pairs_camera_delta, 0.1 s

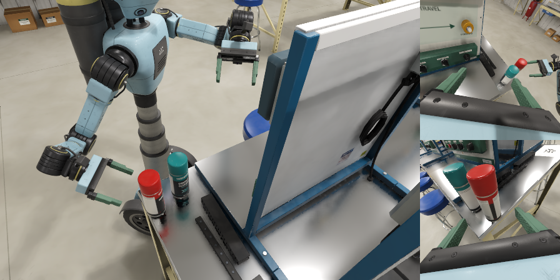R -270 145 807, 86 41 30, -9 70 -70, 106. L 81 -190 811, -11 97 -22, -99 -10 7, 100. Camera 793, 2 -71 -71

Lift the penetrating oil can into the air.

R: position x=+5 y=+3 z=+2 rotation rx=+0.0 ry=-0.1 rz=+0.0 grip=-3 | L: position x=+0 y=+0 z=+0
